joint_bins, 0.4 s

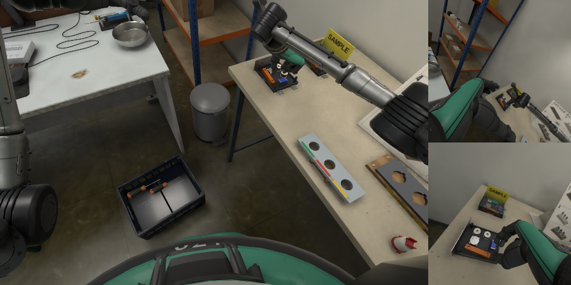R joints 58 32 -57 76 19 -100 117, 607 -294 76, 21 1 -98, 11 -99 2, 17, tips 15 31 125, 24 63 126, 7 63 125, -10 41 66, -22 39 59. L joints 37 13 -5 106 68 -80 47, 517 42 337, -20 -91 -36, -98 19 7, 96, tips 15 12 123, 21 -106 124, 4 -106 125, -13 -107 122, -28 -104 102. Torso joints 284. Base. Camera 106 -10 522, 50 -8 -86, -14 -99 1

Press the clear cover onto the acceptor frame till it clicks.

126 132 128 135 129 128 127 55 128 126 128 128 130 128 128 131 128 128 128 128 128 128 128 128 128 128 128 128 128 128 255 128 128 128 128 128 128 128 128 128 128 128 128 128 128 128 128 128 128 128
